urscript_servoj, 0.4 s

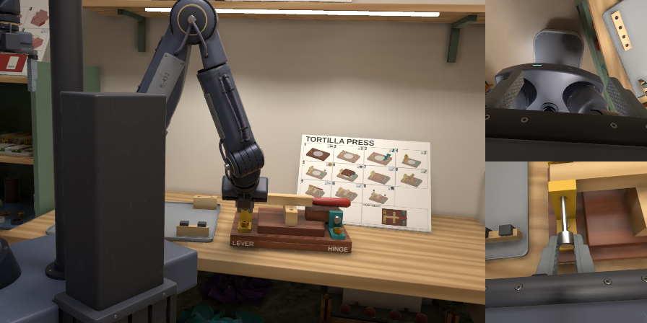R joints 19 -24 -119 133 69 44 -148, -56 -488 110, 41 -58 -70, -82 -57 0, 19. L joints -60 23 -6 75 -9 99 55, 303 -53 404, 0 0 -100, 0 -100 0, 110. Torso joints 579. Base. Camera -739 433 436, 59 -78 -17, -79 -61 4
servoj([0.3259, -0.4128, -2.0764, 2.3264, 1.1988, 0.7709, -2.5895]) # right
rq_move(212) # right
servoj([-1.0522, 0.4018, -0.0967, 1.3104, -0.1622, 1.7198, 0.9571]) # left
rq_move(0) # left
set_torso([0.579])
set_base([0.000, 0.000, 0.0000])

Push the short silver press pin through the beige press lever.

servoj([0.2594, -0.3963, -2.0129, 2.3163, 1.2844, 0.7006, -2.5629]) # right
rq_move(254) # right
set_base([0.000, 0.000, 0.0002])
